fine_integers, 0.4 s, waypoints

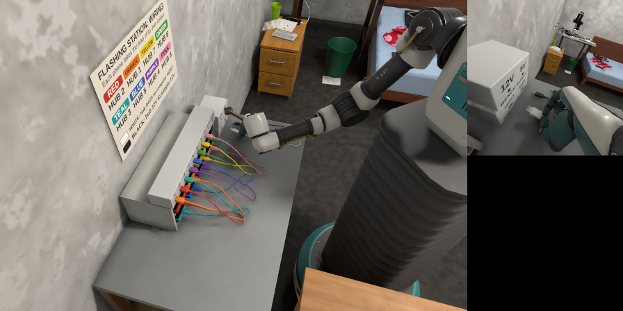R 392 -501 811, 27 -25 -93, -67 -74 0, 0, tips 18 38 106, 20 52 108, 7 46 62, -10 44 55, -22 42 50. Base. Camera 779 343 1768, -25 -60 -76, -92 39 0
39229,-50093,81144,27632,-10581,5253,0,1783,3786,10648,1960,5236,10836,652,4579,6200,-983,4358,5539,-2230,4240,4997,0,0,0

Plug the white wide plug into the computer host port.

40065,-50733,81141,27821,-10445,5008,0,1882,4806,10113,2100,4231,10201,653,4539,6216,-995,4285,5568,-2128,4233,5104,-3,5,-4
